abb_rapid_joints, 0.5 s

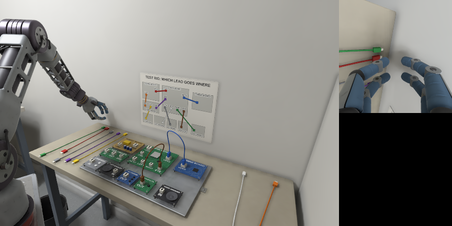R joints -58 41 96 -70 31 82, 779 534 92, 65 12 -75, 60 52 60, 23, tips 18 -19 147, 18 19 146, -18 19 146, -18 -19 146. Torso joints 355. Base. Camera 435 -581 531, 57 74 -35, 80 -60 3
MoveAbsJ [-57.9,41.1,96.1,-69.6,31.2,81.7], vmax, fine, tool0;
g_MoveTo 22.6;
Set_thumb [18.2,-19.4,146.6];
Set_index [18.4,19.2,146.3];
Set_middle [-18.4,19.4,146.3];
Set_ring [-18.4,-19.3,146.3];
Set_torso [355.5];
Set_base [0.0,0.0,0.0];

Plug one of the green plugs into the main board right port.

MoveAbsJ [-58.6,42.4,102.3,-104.9,31.4,64.2], vmax, fine, tool0;
Set_index [18.4,18.7,146.3];
Set_middle [-18.4,18.6,146.3];
Set_ring [-18.4,-19.4,146.3];
